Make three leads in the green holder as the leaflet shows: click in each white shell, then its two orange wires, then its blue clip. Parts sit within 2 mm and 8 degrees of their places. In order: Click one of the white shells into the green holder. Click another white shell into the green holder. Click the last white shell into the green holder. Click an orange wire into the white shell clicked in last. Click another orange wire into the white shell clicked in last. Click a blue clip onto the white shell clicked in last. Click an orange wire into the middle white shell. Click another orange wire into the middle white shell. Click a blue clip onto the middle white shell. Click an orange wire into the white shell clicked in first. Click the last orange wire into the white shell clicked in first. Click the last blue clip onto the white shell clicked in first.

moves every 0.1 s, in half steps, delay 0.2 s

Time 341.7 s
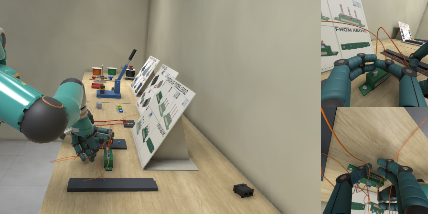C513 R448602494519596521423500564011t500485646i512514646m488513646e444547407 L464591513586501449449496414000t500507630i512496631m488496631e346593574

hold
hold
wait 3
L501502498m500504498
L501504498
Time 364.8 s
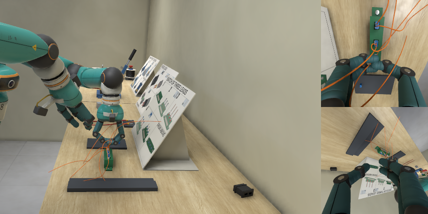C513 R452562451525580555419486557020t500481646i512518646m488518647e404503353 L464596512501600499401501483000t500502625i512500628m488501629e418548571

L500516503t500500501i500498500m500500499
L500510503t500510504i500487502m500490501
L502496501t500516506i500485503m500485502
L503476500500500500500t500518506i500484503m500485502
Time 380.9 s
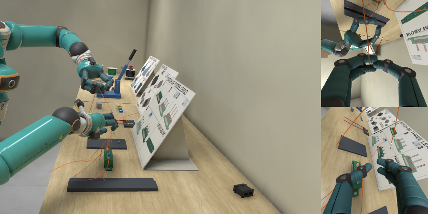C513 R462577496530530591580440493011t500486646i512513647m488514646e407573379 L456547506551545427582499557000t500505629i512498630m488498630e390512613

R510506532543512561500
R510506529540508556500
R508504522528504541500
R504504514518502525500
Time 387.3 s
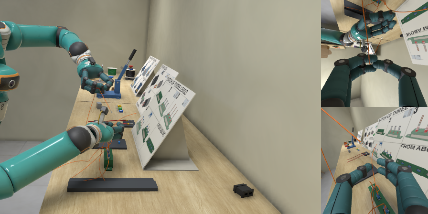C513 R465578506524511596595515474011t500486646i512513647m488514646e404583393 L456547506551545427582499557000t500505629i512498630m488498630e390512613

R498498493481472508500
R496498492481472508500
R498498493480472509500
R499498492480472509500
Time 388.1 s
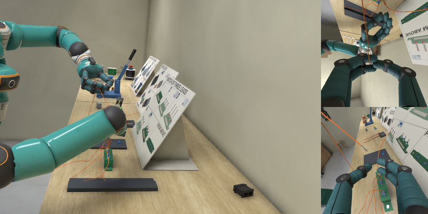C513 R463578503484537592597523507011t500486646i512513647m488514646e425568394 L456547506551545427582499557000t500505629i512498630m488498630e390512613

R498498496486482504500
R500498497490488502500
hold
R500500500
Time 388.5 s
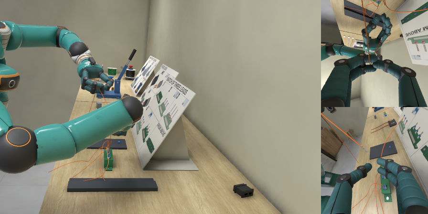C513 R462578501466548581593530522011t500486646i512513647m488514646e433561399 L456547506551545427582499557000t500505629i512498630m488498630e390512613

hold
hold
hold
hold
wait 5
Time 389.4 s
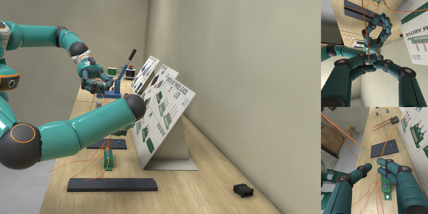C513 R462578501462550578592531524011t500486646i512513647m488514646e435560400 L456547506551545427582499557000t500505629i512498630m488498630e390512613

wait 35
R500498497503504500500
R499496492507508498500
R499492486511516496500
R498488480515522494500
R496486476519526492500
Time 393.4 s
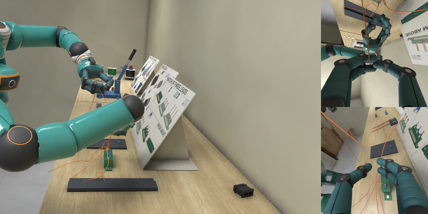C513 R462578500464549580592531523011t500486646i512513647m488514646e433561398 L456547506551545427582500557000t500505629i512498630m488498630e390512613

R496486476520528491500
R496484479521528494500
R497482482521528494500
R494478488519526495500
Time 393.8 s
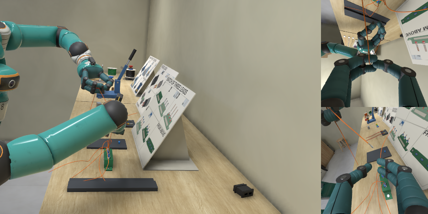C513 R462575496483538591597523508011t500486646i512513647m488514646e423566388 L456547506551545427582500557000t500505629i512498630m488498630e390512613

R494476495518524497500
R495476503518522499500
R497478510518520499500
R500486513518518499500
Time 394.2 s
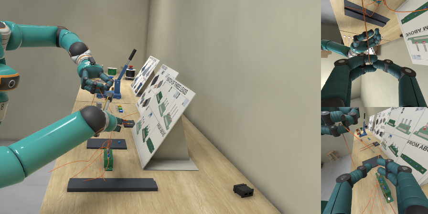C513 R462569493503525597598520491011t500486646i512513647m488514646e412571381 L456547506551545427582499557000t500505629i512498630m488498630e390512613

R501496514516516500500
R500502513510512500500
R500502510507508501500
hold
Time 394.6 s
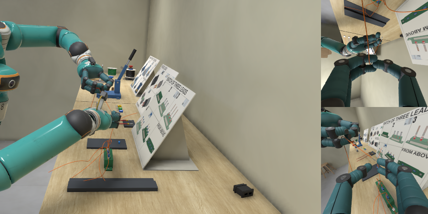C513 R462566495516514598596522482011t500486646i512513647m488514646e406576383 L456547506551545427582499557000t500505629i512498630m488498630e390512613

hold
hold
hold
hold
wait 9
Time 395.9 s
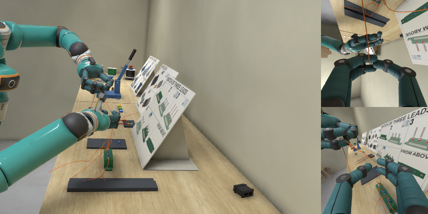C513 R462566497520509597595523478011t500486646i512513647m488514646e404578384 L456547506551545427582499557000t500505629i512498630m488498630e390512613

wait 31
R502502504500502500500
R502502510
R503502513
R504502514
R504502514
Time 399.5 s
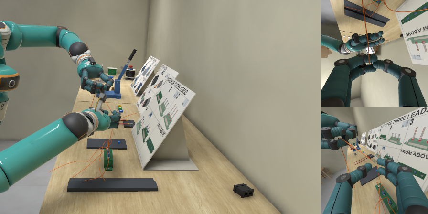C513 R462566498521509597595523477011t500486646i512513647m488514646e404578384 L456547506551545427582499557000t500505629i512498630m488498630e390512613

R502502510
R501502506
hold
hold
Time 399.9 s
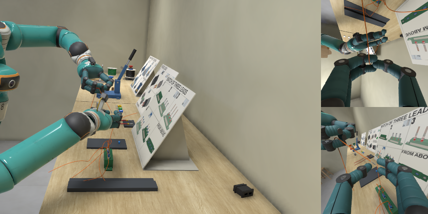C513 R463567501521509597595523477011t500486646i512513647m488514646e406579386 L456547506551545427582499557000t500505629i512498630m488498630e390512613

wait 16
Rt500505500i500494500m500496500
hold
Rt500505500i500494500m500495500
Rt500505500i500494500m500495500
Rt500505500m500495500
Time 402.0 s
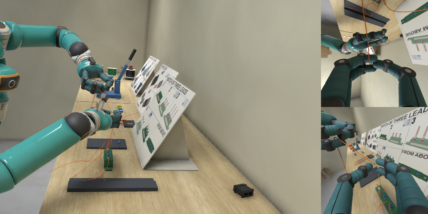C513 R463567501521509597595523477007t500488646i512511647m488513646e406579387 L456547506551545427582499557000t500505629i512498630m488498630e390512613

Rm500495500
Rt500502499i500497499m500499500
Rt500504497i500495497m500498498
Rt500507496i500492496m500496497
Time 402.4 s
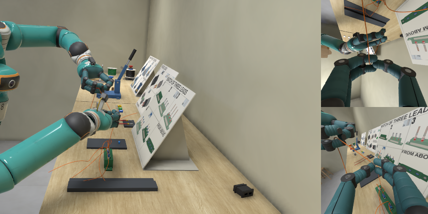C513 R463567501521509597595523477000t500493646i512506648m488506647e406579387 L456547506551545427582499557000t500505629i512498630m488498630e390512613

hold
Rt500506497
hold
hold
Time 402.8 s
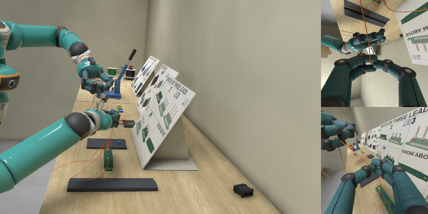C513 R463567501521509597595523477000t500496644i512502645m488505645e406579387 L456547506551545427582499557000t500505629i512498630m488498630e390512613

Rt500505498
hold
hold
hold
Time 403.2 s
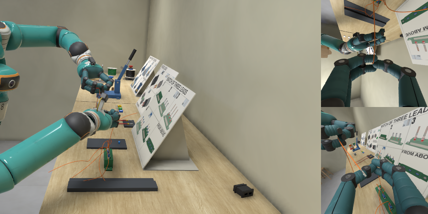C513 R463567501521509597595523477000t500496644i512501645m488505645e406579387 L456547506551545427582499557000t500505629i512498630m488498630e390512613

Rt500499500i500500501m500501501
Ri500501500
hold
Rm500499500
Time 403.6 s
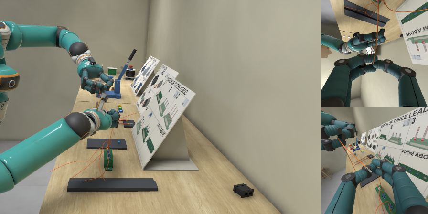C513 R463567501521509597595523477000t500496644i512502646m488505645e406579387 L456547506551545427582499557000t500505629i512498630m488498630e390512613

hold
hold
hold
hold
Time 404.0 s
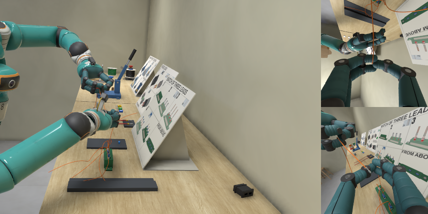C513 R463567501521509597595523477000t500495644i512503646m488506646e406579387 L456547506551545427582499557000t500505629i512498630m488498630e390512613

hold
hold
hold
hold
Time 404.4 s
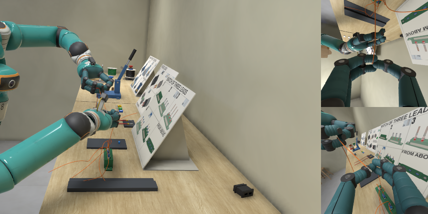C513 R463567501521509597595523477000t500495644i512503646m488505646e406579387 L456547506551545427582499557000t500505629i512498630m488498630e390512613

Rt500499500
Ri500501500
hold
hold
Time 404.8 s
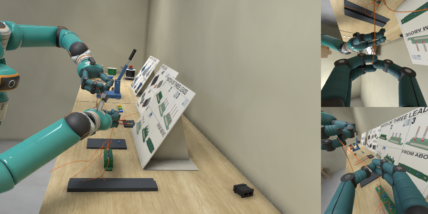C513 R463567501521509597595523477000t500495644i512503646m488505646e406579387 L456547506551545427582499557000t500505629i512498630m488498630e390512613

hold
hold
hold
hold
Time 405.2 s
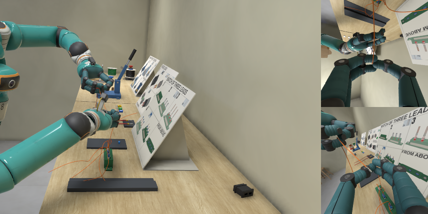C513 R463567501521509597595523477000t500495644i512503645m488505646e406579387 L456547506551545427582499557000t500505629i512498630m488498630e390512613

hold
hold
hold
hold
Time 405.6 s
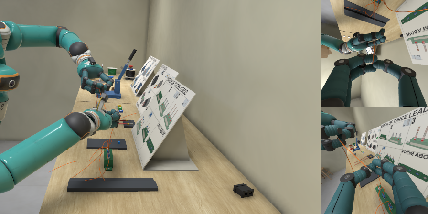C513 R463567501521509597595523477000t500495644i512503645m488505646e406579387 L456547506551545427582499557000t500505629i512498630m488498630e390512613

hold
hold
hold
Rt500501500
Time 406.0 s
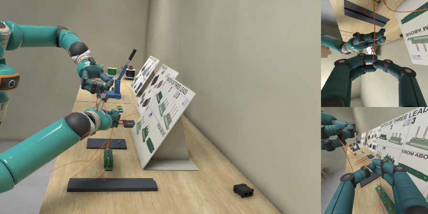C513 R463567501521509597595523477000t500495644i512503645m488505646e406579387 L456547506551545427582499557000t500505629i512498630m488498630e390512613

Ri500500501
hold
Ri500499500
hold
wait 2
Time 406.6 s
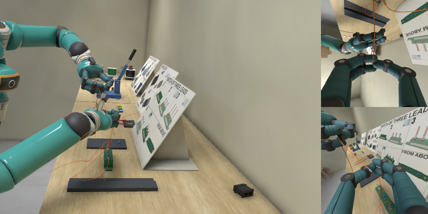C513 R463567501521509597595523477000t500495644i512503646m488505646e406579387 L456547506551545427582499557000t500505629i512498630m488498630e390512613

hold
hold
hold
hold
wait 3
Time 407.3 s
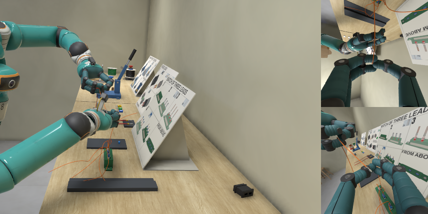C513 R463567501521509597595523477000t500495644i512503646m488505646e406579387 L456547506551545427582499557000t500505629i512498630m488498630e390512613

hold
hold
hold
hold
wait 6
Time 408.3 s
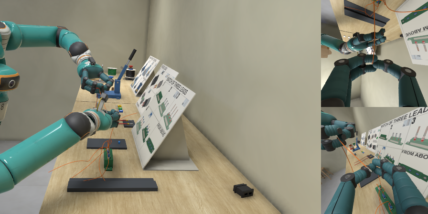C513 R463567501521509597595523477000t500495644i512503646m488505646e406579387 L456547506551545427582499557000t500505629i512498630m488498630e390512613

hold
hold
hold
hold
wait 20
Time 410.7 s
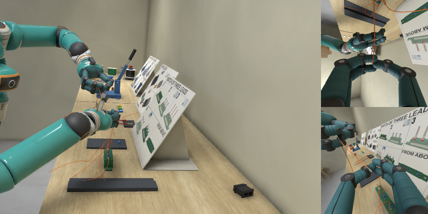C513 R463567501521509597595523477000t500495644i512503646m488505646e406579387 L456547506551545427582499557000t500505629i512498630m488498630e390512613

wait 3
Rt500499500i500501500m500501500
Rt500496500i500505500m500503500
Rt500491501i500510501m500507501
Rt500490501i500511501m500508501
Rt500493501
Ri500504500m500503500
R500500500498502499500
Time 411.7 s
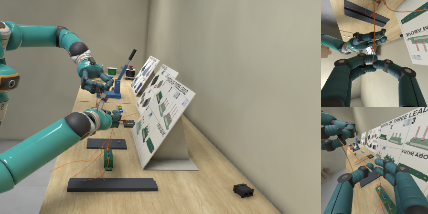C513 R463567501521509597595523477006t500488645i512510647m488511647e406579387 L456547506551545427582499557000t500505629i512498630m488498630e390512613

R498500499498504499500t500501500i500499500
R497500497498510499500t500501500i500499500
R494500495497516497500
R491498495497520497500
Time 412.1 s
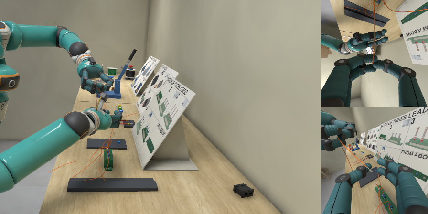C513 R463567501522510597594522476012t500485645i512514647m488513647e406579386 L456547506551545427582499557000t500505629i512498630m488498630e390512613

R492498494495524496500
R492500494495524496500
R492500494495526496500
R492500494495526496500
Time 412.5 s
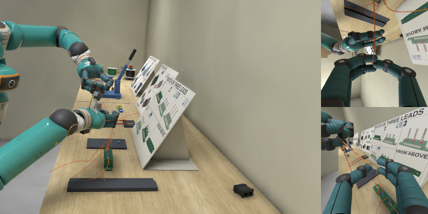C513 R462567500537512592590519462011t500486645i512513647m488513647e399584389 L456547506551545427582499557000t500505629i512498630m488498630e390512613

R492500494495526496500
R493500492495524496500
R493500492494520498500
R492498494494514498500
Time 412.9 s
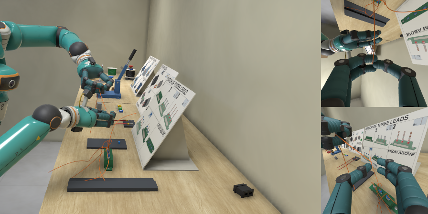C513 R461566498554513583582515445011t500486645i512513647m488513647e385593400 L456547506551545427582499557000t500505629i512498630m488498630e390512613

R491498492498508499500
R493498492500504500500
R497500495
hold
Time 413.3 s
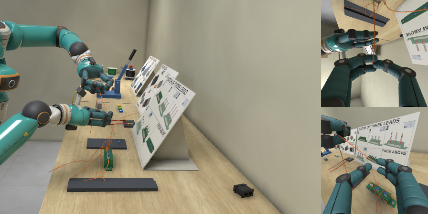C513 R459566496563515576575512435011t500486645i512513647m488513647e377596407 L456547506551545427582499557000t500505629i512498630m488498630e390512613

R498500499
hold
hold
hold
hold
